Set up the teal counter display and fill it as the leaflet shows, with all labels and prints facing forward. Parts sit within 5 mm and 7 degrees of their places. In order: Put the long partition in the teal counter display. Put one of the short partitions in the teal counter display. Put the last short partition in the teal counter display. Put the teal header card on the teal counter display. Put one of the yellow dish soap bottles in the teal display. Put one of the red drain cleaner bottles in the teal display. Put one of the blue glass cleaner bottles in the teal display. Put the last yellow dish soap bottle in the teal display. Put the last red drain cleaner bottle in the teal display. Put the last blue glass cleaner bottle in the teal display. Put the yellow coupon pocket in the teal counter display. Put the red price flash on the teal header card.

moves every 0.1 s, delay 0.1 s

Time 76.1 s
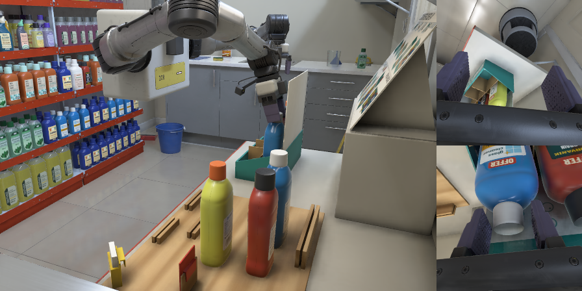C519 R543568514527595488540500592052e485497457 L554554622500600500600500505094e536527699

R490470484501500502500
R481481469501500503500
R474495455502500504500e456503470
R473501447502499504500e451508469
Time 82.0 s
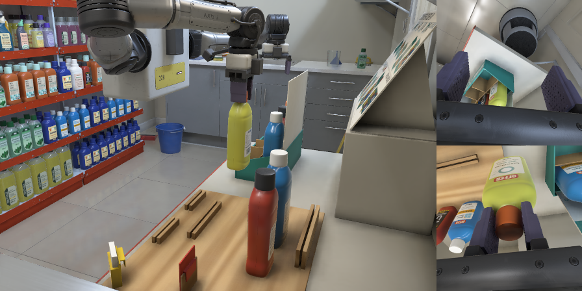C519 R515550488500600500538500592031e452495440 L554554622500600500600500505094e536527699

R513487552e539478524
R514491552500501500500e540481527
R517494551e541484530
R519498550e542487533
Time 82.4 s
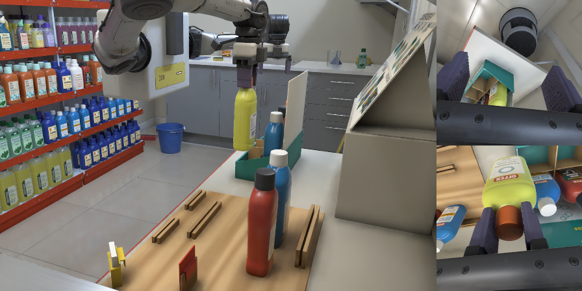C519 R520546510499600500539500592031e470487451 L554554622500600500600500505094e536527699

R521501550e541490535
R523504549e541494537
R524506548e539498539
R525507548e537500541
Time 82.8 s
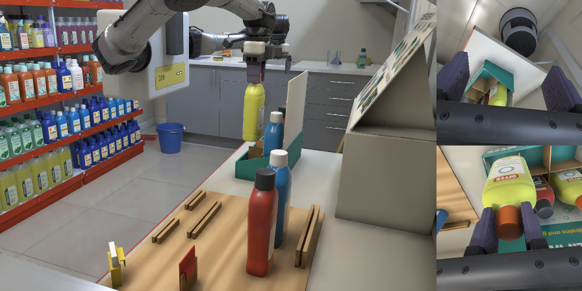C519 R529547532499600500539501592031e487484467 L554554622500600500600500505094e536527699

R525508547e535503542
R525508546e531504542
R524508544e527506541
R519505535501501499500e520506533
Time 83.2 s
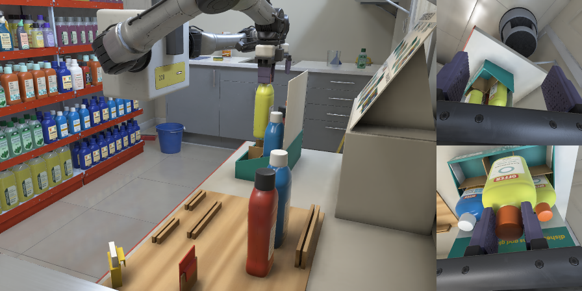C519 R540551552499600500539501592031e501486486 L554554622500600500600500505094e536527699

R513503524e513504522
R507501511e506501512
hold
R501498499
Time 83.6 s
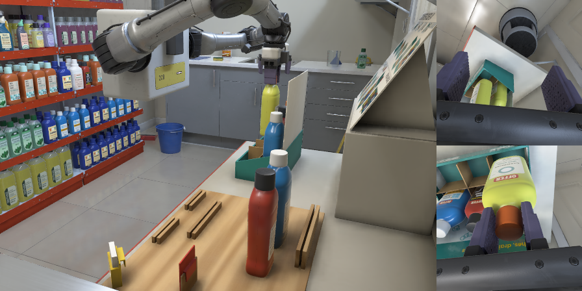C519 R544553561500600500540500592031e505487492 L554554622500600500600500505094e536527699

R501498499
hold
hold
R500507500499499500500
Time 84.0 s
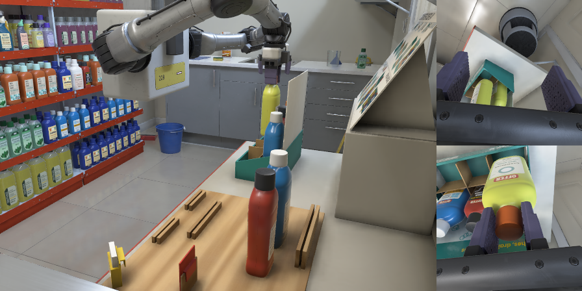C519 R544553561500600501540499592031e505487492 L554554622500600500600500505094e536527699

R500517500
R500523500
R500524499
R500524499
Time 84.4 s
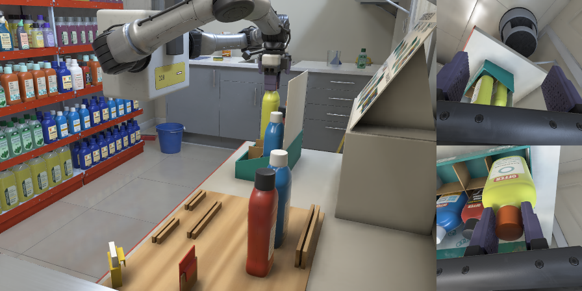C519 R544561561500600500539500592031e507492492 L554554622500600500600500505094e536527699

R500523500500500501500
R500518500
R500512500e503504503
R500507500
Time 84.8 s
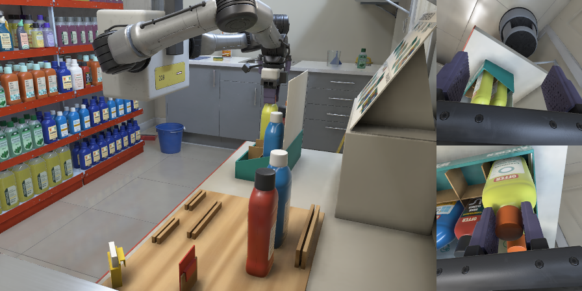C519 R544570561500600500539500592031e509496493 L554554622500600500600500505094e536527699

R500503500
R501502500
R501502500500500500521
R500501500
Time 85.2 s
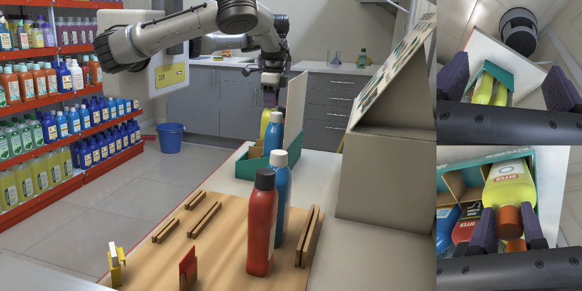C519 R544573561500600500539500592031e510497493 L554554622500600500600500505094e536527699

hold
hold
hold
hold
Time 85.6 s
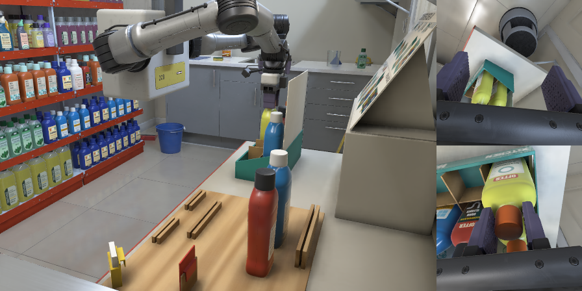C519 R544573561500600500539500592043e509497493 L554554622500600500600500505094e536527699

hold
hold
R500498500
R500488500
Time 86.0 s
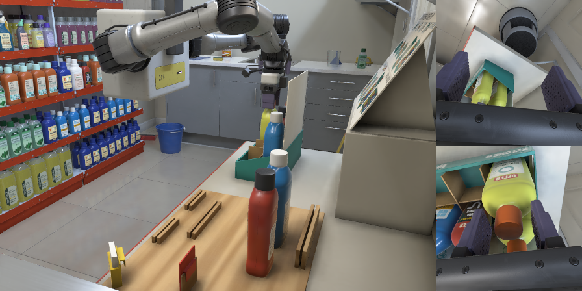C519 R544573561500600500539500592052e509497493 L554554622500600500600500505094e536527699

R500477497500500500508
R497473486
R493477471
R489486455e476489463
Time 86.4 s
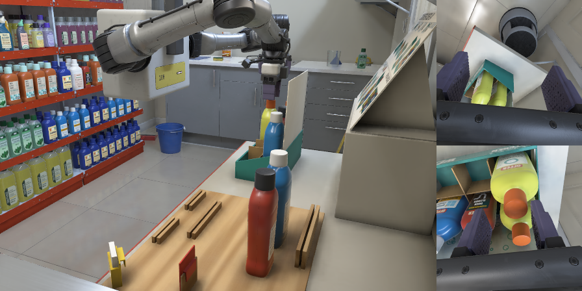C519 R543563555500600500539500592056e505492486 L554554622500600500600500505094e536527699

R487495445e471494455
R486500441e468500453
R486500440e465502454
R486500440e463504456
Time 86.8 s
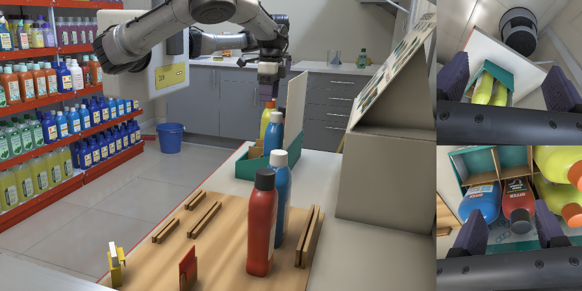C519 R537561530500600500539500592060e491491467 L554554622500600500600500505094e536527699

R486500440e461506459
R486500440500499500500e459507463
R486500440
R487500440
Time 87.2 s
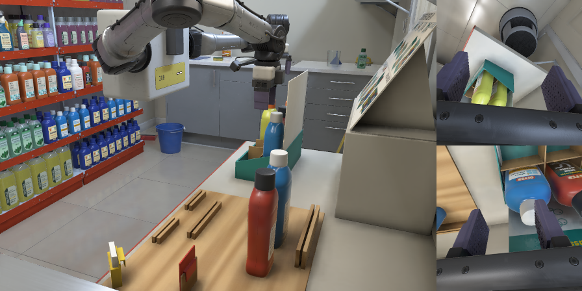C519 R531561504500600501538499592060e473494449 L554554622500600500600500505094e536527699

R488501439
R490500439e461510478
R492499439499500500500e465509483
R494499439e469510486
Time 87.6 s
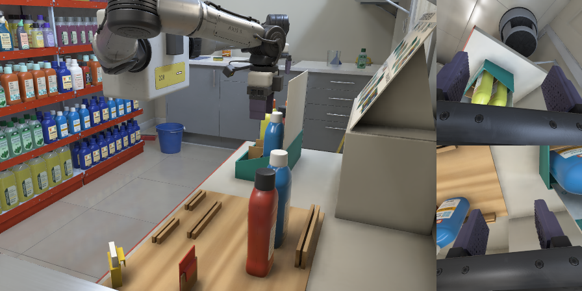C519 R526561477500600500538500593060e455499439 L554554622500600500600500505094e536527699

R495500439e473510489
R496499439e476510491
R496499438e480510493
R496499438e486508495
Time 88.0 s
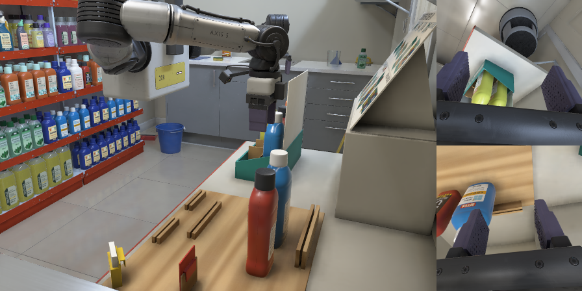C519 R524561454500600500538500593060e447503436 L554554622500600500600500505094e536527699

R496499439e489507496
R496499438499499500500e494507497
R496499439e500507498
R496499440e504506499
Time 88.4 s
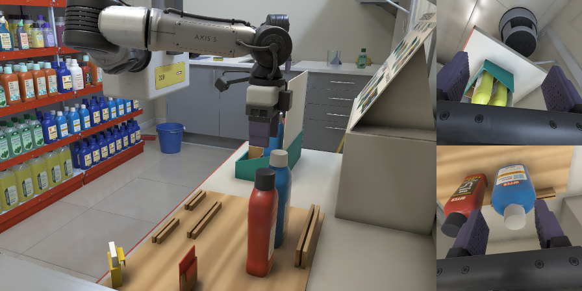C519 R522561424500600500537500593060e441507433 L554554622500600500600500505094e536527699

R496500443e507503501
R498499456
R499499470
R501499486
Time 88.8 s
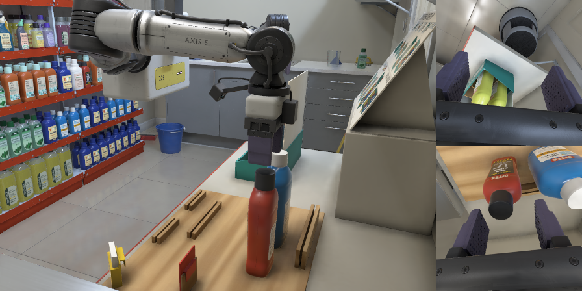C519 R520560404500600500537500593060e444509434 L554554622500600500600500505094e536527699

R501500496
hold
R501500500500500500500
hold
hold
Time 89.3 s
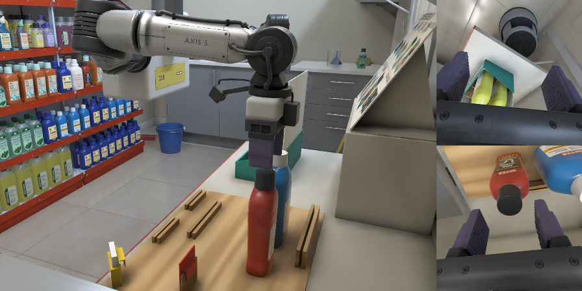C519 R521560403500600500537500593060e445509434 L554554622500600500600500505094e536527699

R500507500
R500515500
R499520500
R500520500
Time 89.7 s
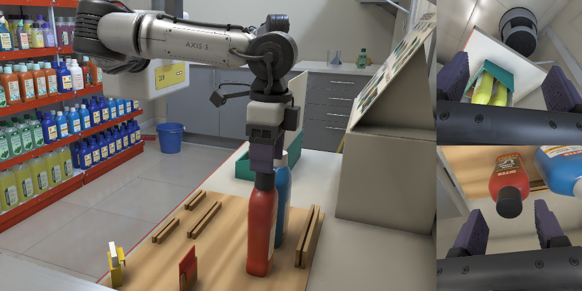C519 R521564403500600500537500593060e445511433 L554554622500600500600500505094e536527699

R500518500
R500514501
R500509501
R500503500
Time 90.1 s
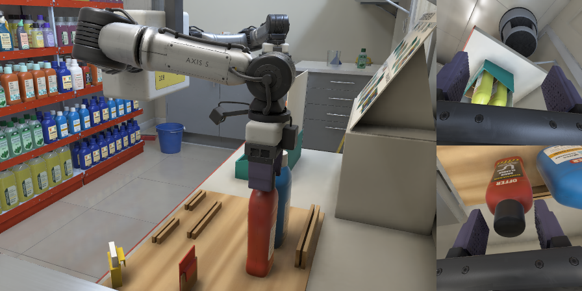C519 R520572403500600500537500593060e445514433 L554554622500600500600500505094e536527699

hold
R500499500500500500460
R500500500500500500460
R500500500500500500460
hold
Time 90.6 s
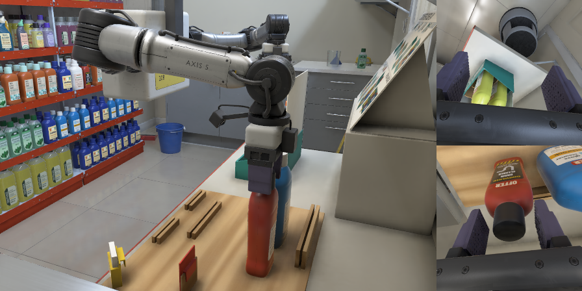C519 R520572403500600500537500593057e445514433 L554554622500600500600500505094e536527699

R500500500500500500460
R500500500500500500460
R500500500500500500464
hold
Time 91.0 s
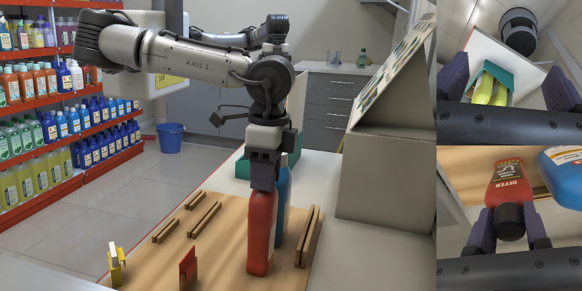C519 R521572403500600500537500593036e445514433 L554554622500600500600500505094e536527699

R500499501
R497492505
R493484511e488490499
R486477522
R480475533500501500500
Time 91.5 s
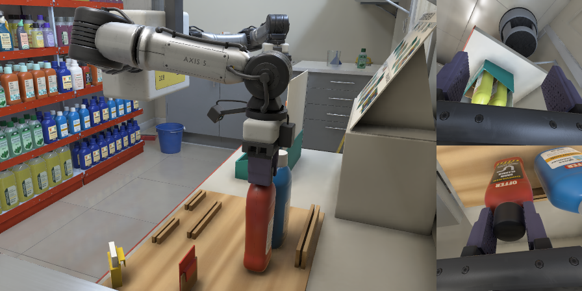C519 R518568407500600500537500593036e440511433 L554553622500600500600500506094e536527699

R480477543
R486479548
R496483550e490493501
R503487552e501491502
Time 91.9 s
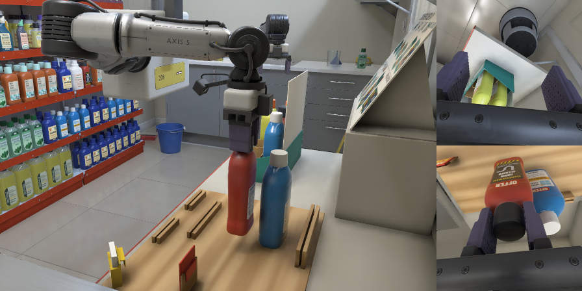C519 R511559426500600499538501593036e430509432 L554554622500600500600500505094e536527699

R507489553e509489503
R508490553e513489503
R509490553e516488504
R508490553501501500500e518487505
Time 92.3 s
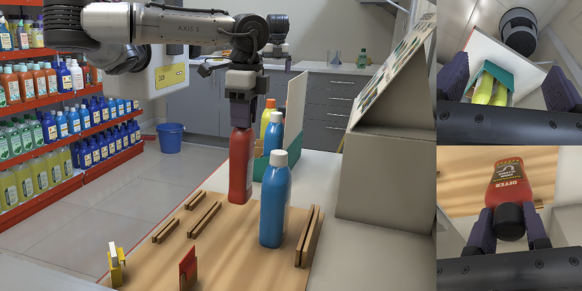C519 R514554448500600499538501593036e434504433 L554553622500600500600500505094e536527699

R508490554e522485507
R508490553e525483509
R509490553e528482511
R509489554e530482513
